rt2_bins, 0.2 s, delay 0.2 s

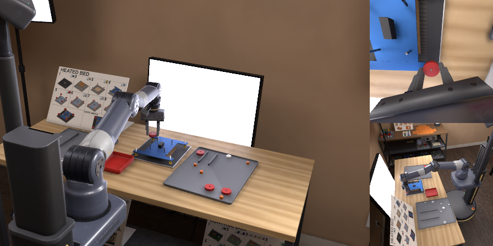R 746 83 49, 0 0 -100, -31 95 0, 39. Base. Camera -966 -744 976, 85 33 -42, 37 -93 3

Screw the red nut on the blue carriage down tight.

0 128 128 128 128 128 207 131 128 128 128
